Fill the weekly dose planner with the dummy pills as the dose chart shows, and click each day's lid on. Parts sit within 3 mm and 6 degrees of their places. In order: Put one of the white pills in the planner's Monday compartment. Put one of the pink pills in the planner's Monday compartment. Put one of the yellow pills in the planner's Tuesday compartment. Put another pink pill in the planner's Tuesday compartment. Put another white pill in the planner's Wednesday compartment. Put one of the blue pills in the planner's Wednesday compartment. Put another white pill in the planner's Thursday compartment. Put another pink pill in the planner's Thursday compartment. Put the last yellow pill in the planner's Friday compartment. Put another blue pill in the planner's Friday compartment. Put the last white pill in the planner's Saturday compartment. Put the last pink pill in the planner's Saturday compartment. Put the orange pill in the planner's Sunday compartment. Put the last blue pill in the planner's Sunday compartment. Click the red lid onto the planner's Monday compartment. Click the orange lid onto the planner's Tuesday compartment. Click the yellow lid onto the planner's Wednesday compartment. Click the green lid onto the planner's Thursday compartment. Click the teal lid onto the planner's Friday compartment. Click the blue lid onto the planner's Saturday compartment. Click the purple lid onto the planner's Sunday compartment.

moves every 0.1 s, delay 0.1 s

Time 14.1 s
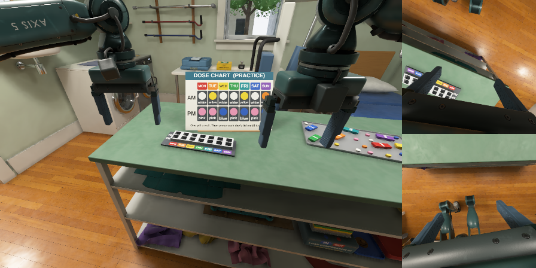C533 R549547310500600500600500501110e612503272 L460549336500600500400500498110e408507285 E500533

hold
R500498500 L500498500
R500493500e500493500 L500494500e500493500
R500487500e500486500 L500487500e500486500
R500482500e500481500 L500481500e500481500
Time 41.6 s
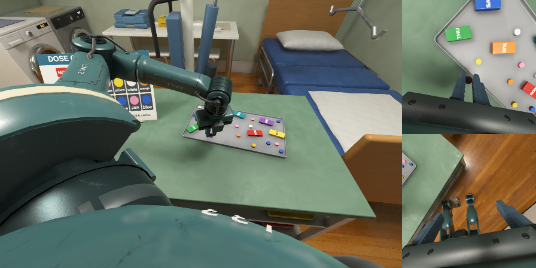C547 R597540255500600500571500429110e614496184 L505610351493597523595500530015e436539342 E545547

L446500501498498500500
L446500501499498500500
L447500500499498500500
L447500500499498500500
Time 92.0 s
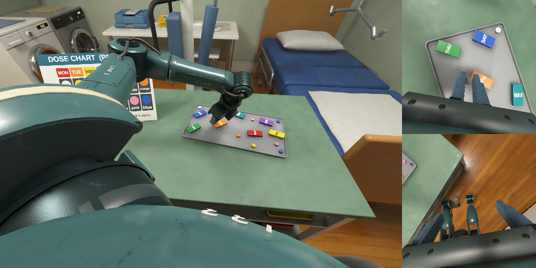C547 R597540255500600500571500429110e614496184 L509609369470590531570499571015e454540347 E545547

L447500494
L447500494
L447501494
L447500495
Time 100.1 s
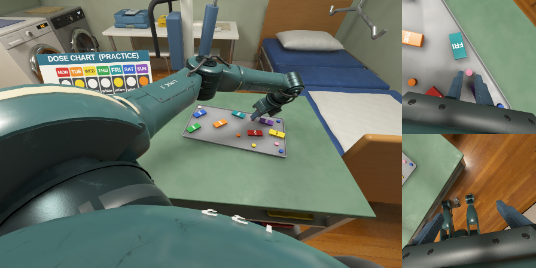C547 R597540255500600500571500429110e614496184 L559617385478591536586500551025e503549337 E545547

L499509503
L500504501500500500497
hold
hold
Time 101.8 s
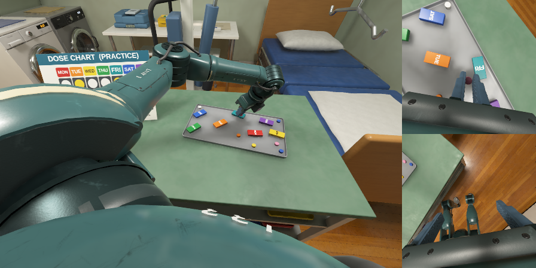C547 R597540255500600500571500429110e614496184 L536610381475590535581500558015e479543347 E545547

L444500487499492500500
L444501487499492501500e452494501
L444501487500492501500
L445501487500493500500
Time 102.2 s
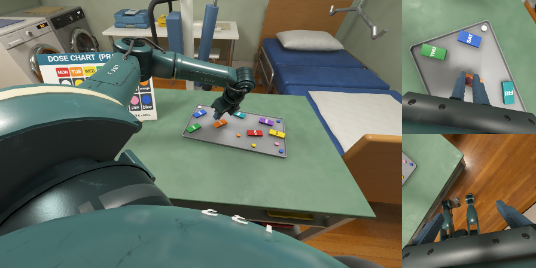C547 R597540255500600500571500429110e614496184 L513610375471590532574499567015e457541347 E545547

L444501488499493500500
L444501488499492501500
L445500488500492501500
L445500488500493501500
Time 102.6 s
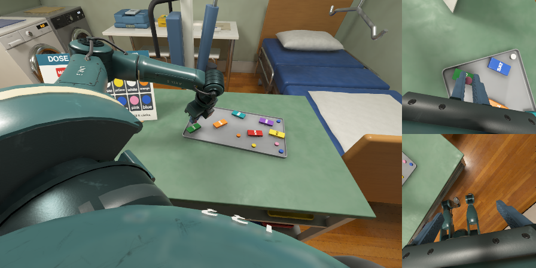C547 R597540255500600500571500429110e614496184 L488610369468590529566500575015e435540341 E545547

L445500489499493500500
L445500489499492500500
L446500489500492500500
L446500489500493500500
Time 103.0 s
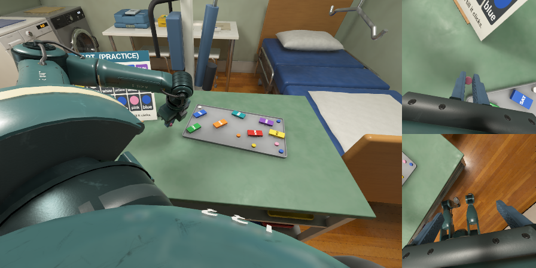C547 R597540255500600500571500429110e614496184 L465610364465591525557500582015e416538329 E545547

L445500489500493501500
L445500489500492501500e466496461
L445500490500492500500e469497458
L446500490500493500500e473495457
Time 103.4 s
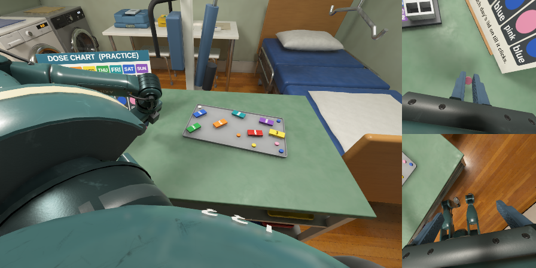C547 R597540255500600500571500429110e614496184 L440610359463591520548500588015e401535311 E545547

L445500490500493500500e479493459
L445500490500493500500e482494458
L445500490500493500500
L445500490500493501500
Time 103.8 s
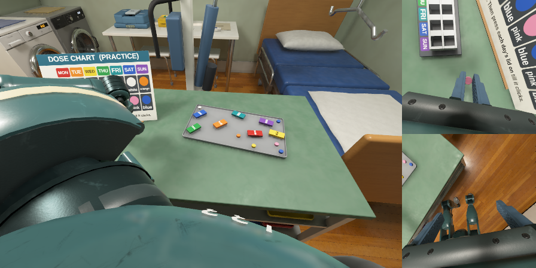C547 R597540255500600500571500429110e614496184 L416610354461591516538500592015e392532293 E545547

L445499491500492501500
L445500490500492500500e494495470
L445500490500493500500e495498471
L446500491500493500500e497499477
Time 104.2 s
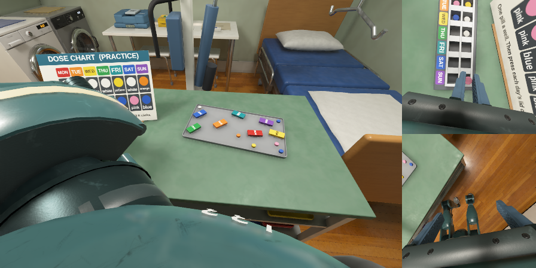C547 R597541255500600500571500430110e614497184 L392611350460591511527500596015e390531280 E545547

L448500492500493501500e499498484
L453501493501494501500e499501486
L463505494501495500500e499504492
L475510496500497500500
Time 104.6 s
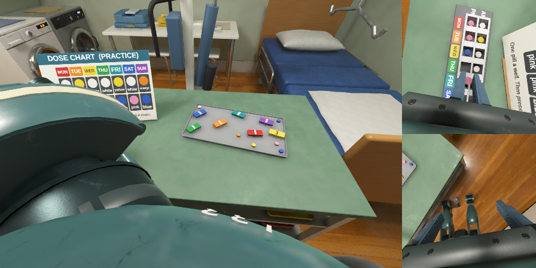C547 R597540255500600500571500430110e614496184 L372611346459591508518500598015e389531274 E545547

L488508498
hold
L500500500
L500500500500499500500
hold
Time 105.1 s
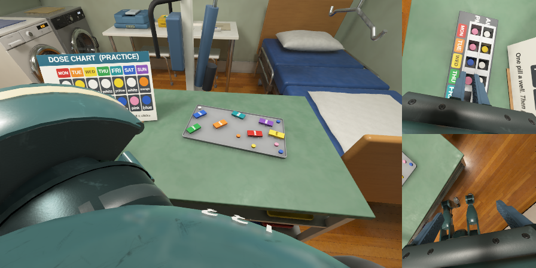C547 R597541255500600500571500429110e614497184 L369614346458591507517500598015e389532274 E545547

hold
L500502501
L499505501499501500500
hold
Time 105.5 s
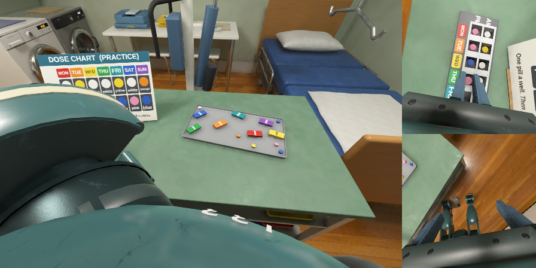C547 R597541255500600500571500429110e614497184 L369615346458591507517500599015e389532275 E545547

L500502500500500500510
hold
hold
hold
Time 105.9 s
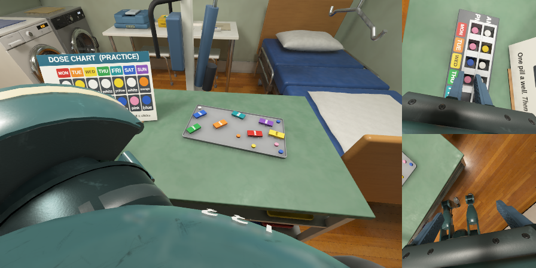C547 R597541255500600500571500429110e614497184 L369615346458591507517501598025e389532275 E545547

L501499500
L508492500500501500500
L517486499500503499500
L529488499500504498500
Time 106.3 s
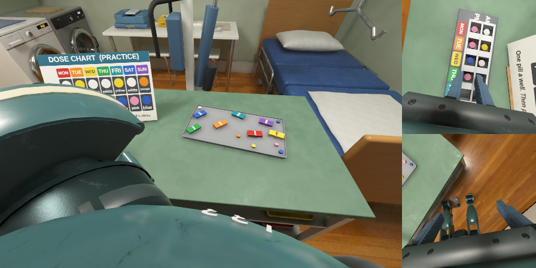C547 R597541255500600500571500429110e614497184 L373612346459591508519500598025e389531274 E545547

L540494500499505497500
L548498500499506496500e500502503
L553500499499507496500
L555500499499508496500
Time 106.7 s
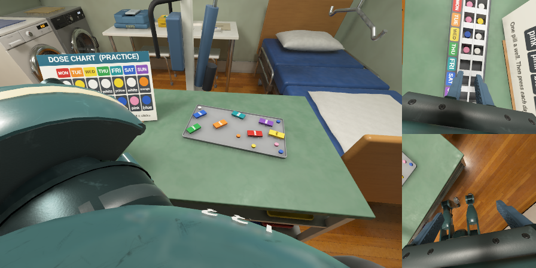C547 R597541255500600500571500429110e614497184 L393611346464593510528500596025e389530275 E545547

L555501499498508496500
L554501499498507496500
L555500499498507496500e503506523
L555500499498507497500e504509527
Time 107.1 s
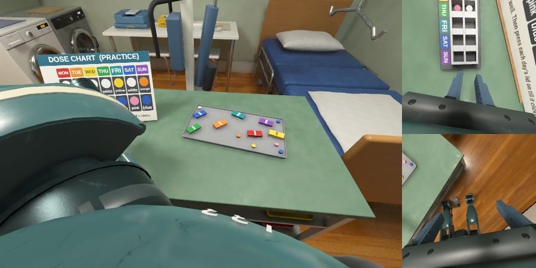C547 R597541255500600500571500429110e614497184 L417610346471595512539500592025e390531284 E545547

L555500499498507497500e507508532
L555500499498508496500e510506535
L554501499498508496500e512507536
L554500499498507496500e516508539
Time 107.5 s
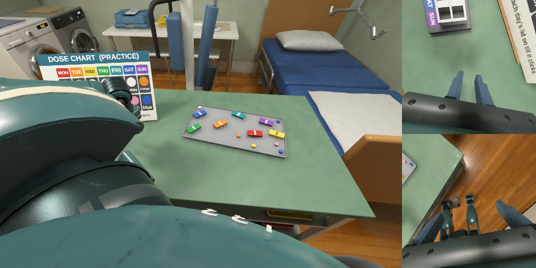C547 R597541255500600500571500429110e614497184 L441611346477596513549501587025e394534299 E545547

L555500499498507496500e520508542
L555500500498507496500
L554500499498508497500
L554500499498508497500
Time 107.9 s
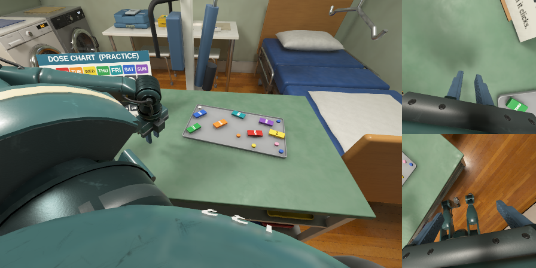C547 R597540255500600500571500429110e614496184 L464610346483598512559500581025e405537318 E545547

L555500499497507497500
L555500499497507496500
L555500499498508496500
L554500499498508497500
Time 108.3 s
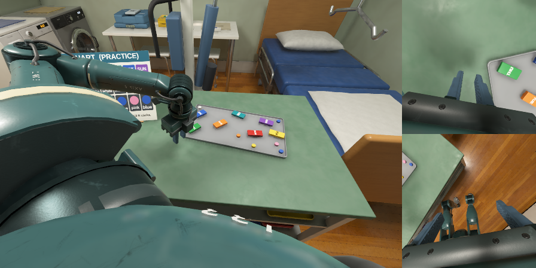C547 R597540255500600500571500429110e614496184 L489610345488599510567500574025e423538334 E545547

L554500499497507497500
L555500499497507497500e547499523
L554500499497507497500e549500518
L554499500498508497500e547501514
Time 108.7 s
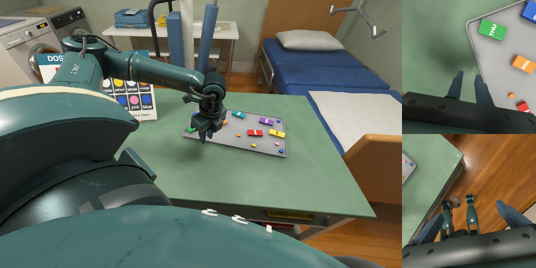C547 R597540255500600500571500429110e614496184 L512610345493600507575501566025e444538344 E545547

L554500499497508497500
L555500499497507497500
L554501499497507497500
L551502499498507497500
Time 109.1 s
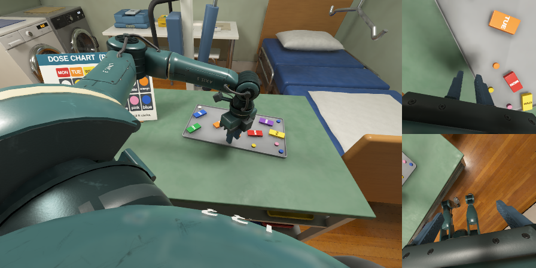C547 R597540255500600500571500429110e614496184 L536610345497600503582501557025e465540348 E545547

L546504499498506498500
L536508500498505498500
L525512500499504498500
L512509500
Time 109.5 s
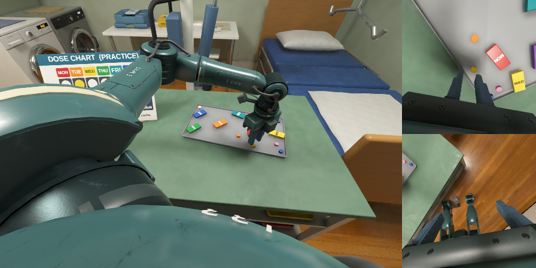C547 R597540255500600500571500429110e614496184 L552614345500600500586500550025e480543346 E545547

hold
L500500501
hold
L499501501
L497507505500500501500
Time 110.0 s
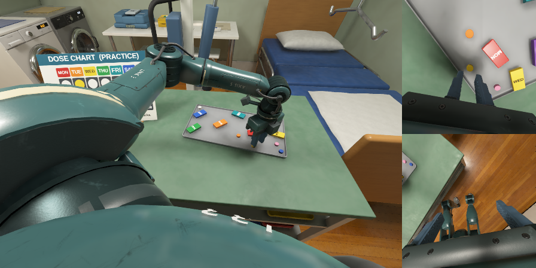C547 R597540255500600500571500429110e614496184 L553614345500600500587500550025e480544346 E545547

L495513509
L496515507
L497513504500499500496
L499509501
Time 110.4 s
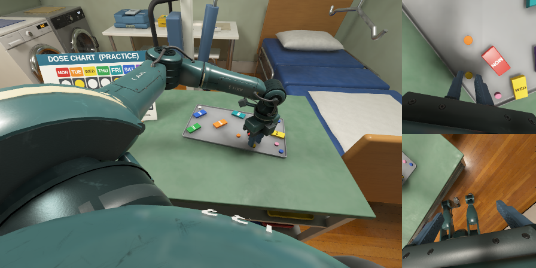C547 R597540255500600500571500429110e614496184 L552620348499600500586501550025e480546346 E545547

L500505500500500500497
hold
hold
L500500500501500500496
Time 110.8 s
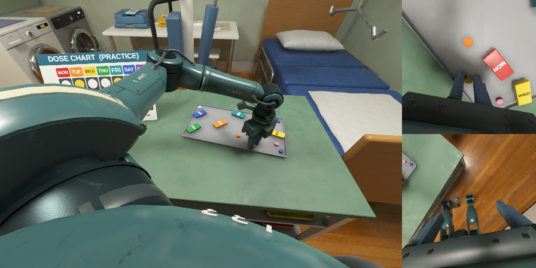C547 R597540255500600500571500429110e614496184 L552622348499600500586501551020e480547346 E545547

hold
L500500500500500500496
hold
L500498500500500500496
L500489500500500500505
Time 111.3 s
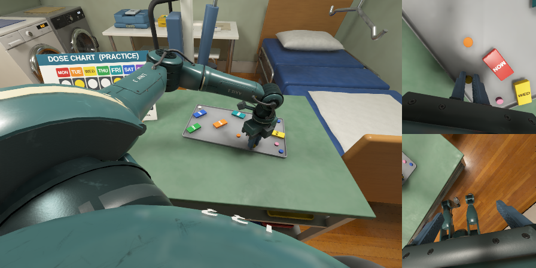C547 R597540255500600500571500429110e614496184 L552622348499600501586500551015e480547346 E545547

L498479500
L488474501500501500500e486483504
L475476501500502500500e473483505
L462486501500504500500
